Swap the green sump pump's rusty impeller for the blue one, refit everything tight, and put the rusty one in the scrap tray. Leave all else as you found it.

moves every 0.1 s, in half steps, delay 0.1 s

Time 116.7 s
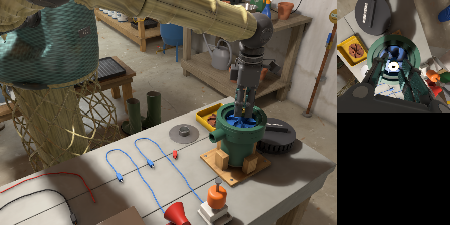C534 R549612423500600500480500402037e445512382

R500502500500444500500
R500500500500472500500
hold
hold
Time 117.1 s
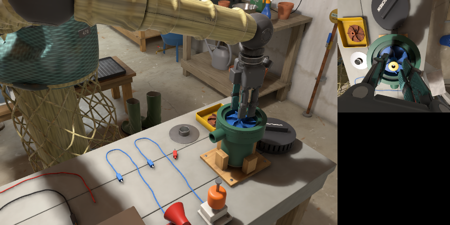C534 R549612423500600500523500403037e444519378

R500500500500502500463
hold
hold
hold
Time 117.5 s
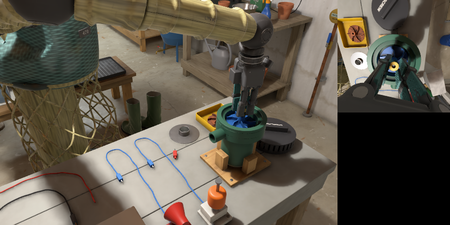C534 R549612423500600500522500403021e444519378

R500498500500508500500
R500498500500536500500e500494502
R500500502500566500500e502474512
R500500502500588500500e508448527
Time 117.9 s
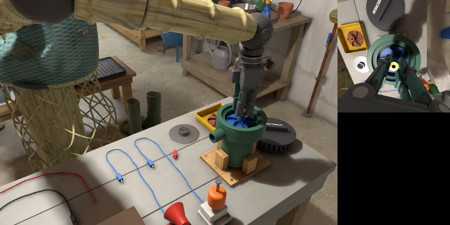C534 R549612423500600500510500401021e444518378

R500500500500600500500
R500500500498604500500e507464521
R500500500500604500500
R500500500500604500500e507470521
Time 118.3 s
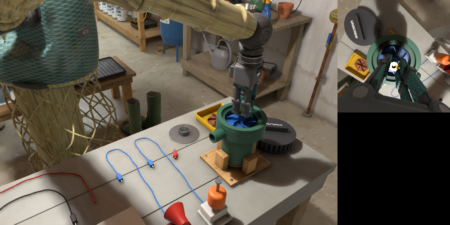C534 R549612423500600500434500425021e446509383

R500500500500604500500
R500500500500604500500e507468525
R500500500498604502500
R500500500500604502500e511468530
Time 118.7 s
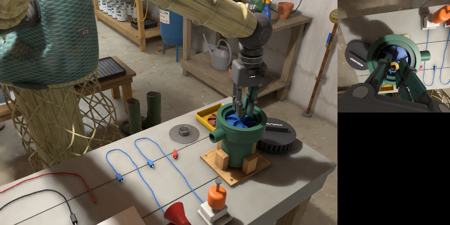C534 R549612423501600501401501485021e447502388

R500500500500606500500
R498500500498608500500e512464536
R498500500498610502500
R500500500500610500500
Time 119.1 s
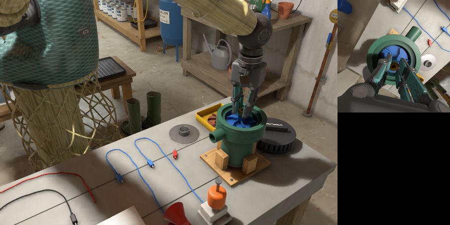C534 R549612423500600500428500569021e449494395

R498500500500608500500e514464546
R500500500500608502500
R498500500500610502500e515466554
R498500500498610500500
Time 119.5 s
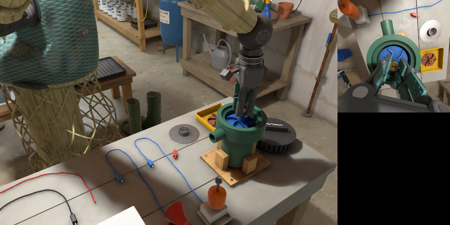C534 R549612423500600501503499600021e452486406

R498500500498608500500e517468560
R500500500500608500500
R500500500500610502500
R498500500500608502500e521478569
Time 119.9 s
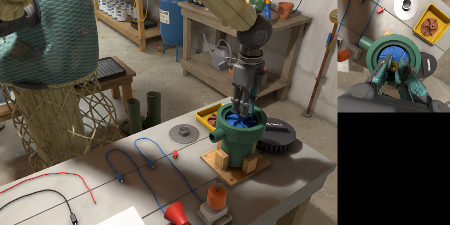C534 R549612423500600501577499564021e455479418

R498500500498608500500
R498500500498604500500e518484568
R500500500498596500500
R500500500500594500500e515494552
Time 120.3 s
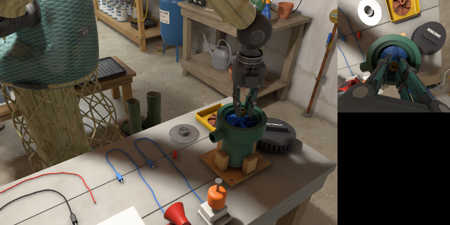C534 R549612423500600500599500489021e459475433

R500500500500600500500
R500500500500606502500e520498565
R500500500500608502500
R500500500498602500500
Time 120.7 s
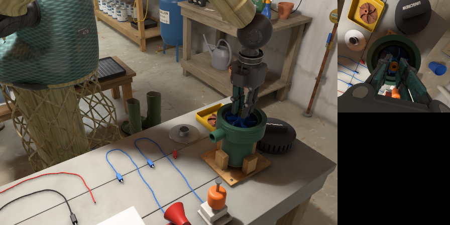C534 R549612423500600501571500429021e463474446

R498500500498588500500e517506560
R500500500498562500500
R500500500498530500500
hold
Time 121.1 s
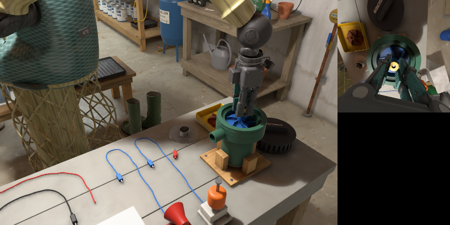C534 R549612423500600500511500401021e466474458

hold
R500500500500498500516
hold
hold
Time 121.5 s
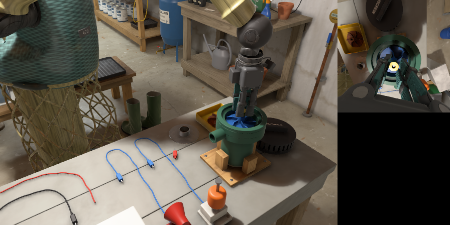C534 R549612423500600501510501401033e466475458

hold
R498500500500496500500
R498500500500466500500
R500500500498428500500
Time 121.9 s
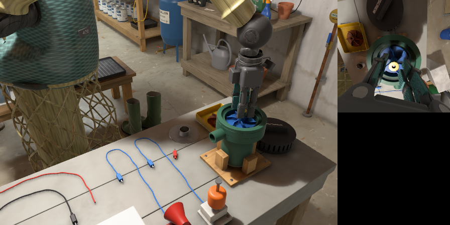C534 R549612423500600500512500401037e466475458

R500500500498406500500
R500500500500396500500e480498425
R500498500500392502500
R500498500500392502500
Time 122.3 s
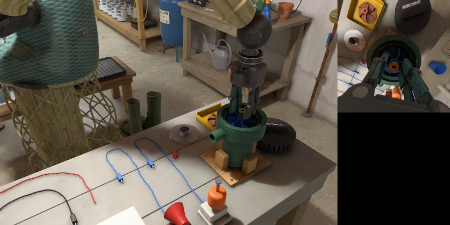C534 R549612423500600500577500437037e463474447

R500498502500392500500e480508425
R500500502500390500500
R498500498500392500500
R500500500502392500500
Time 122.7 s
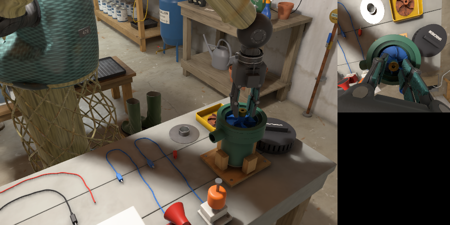C534 R549612424500600499599500515037e459475431

R500498502502392500500e480526426
R500500500500392500500
R500500500500392500500e482532436
R500500502500392500500
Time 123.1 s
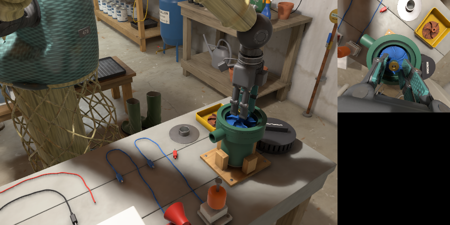C534 R549612423500600500555500583037e455480416

R500500500500392500500e484536442
R498500500500392500500
R498502500500392500500e487538450
R500500502500390500500
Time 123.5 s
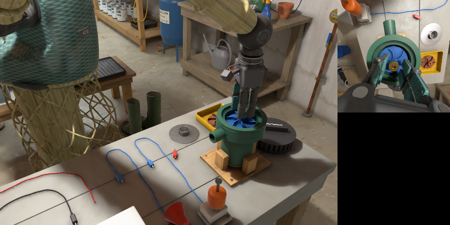C534 R549612423500600500476500597037e451488403

R500500502500390500500e489540455
R500500502500392500500
R500500500500392500500e488538464
R500500500500392500500
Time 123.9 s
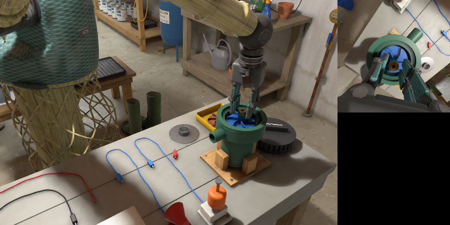C534 R549612423500600500412500547037e449496394

R500500500500394500500e489534470
R498500502500396500500
R498500500500396500500e493532475
R500500502500396500500
